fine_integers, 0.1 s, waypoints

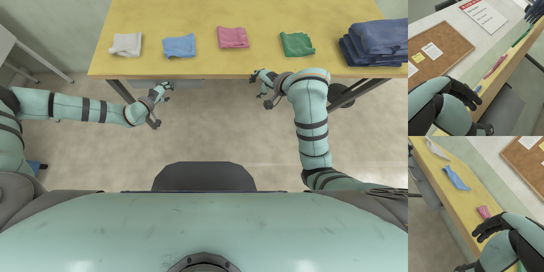R 459 -195 896, 19 7 -98, 92 33 21, 50, tips 13 8 105, 18 71 105, 3 71 106. L 505 155 801, 53 -31 -79, -68 40 -62, 32, tips 12 -17 104, 18 -62 105, 3 -62 105. Base. Head 0 63. Camera 125 0 1324, 32 0 -95, 0 -100 0
45924,-19457,89610,17351,24636,2573,5029,1300,780,10475,1813,7081,10518,343,7057,10555,50484,15532,80107,-13436,23409,-8053,3175,1243,-1733,10422,1767,-6169,10532,335,-6168,10521,0,0,0,-10,11004

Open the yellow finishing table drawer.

46771,-18864,89894,18799,23828,1988,5051,1311,755,10473,1808,7052,10555,346,7066,10553,50905,17622,79055,-14448,21202,-8544,3202,1252,-1710,10423,1795,-6148,10555,330,-6105,10533,24,8,-1,-18,10986
